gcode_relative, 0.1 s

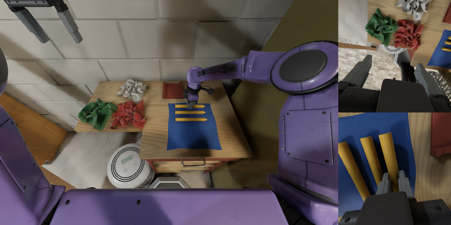R 555 -123 884, 0 1 -100, 100 0 0, 20. L 510 331 1266, 0 0 -100, 0 -100 0, 94. Base. Head 0 54. Camera 123 0 1411, 58 0 -81, 0 -100 0

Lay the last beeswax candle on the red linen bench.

T1 G91 G1 X-1.4 Y0.2 Z-1.3 A0.0 B0.0 C0.0 S16.6
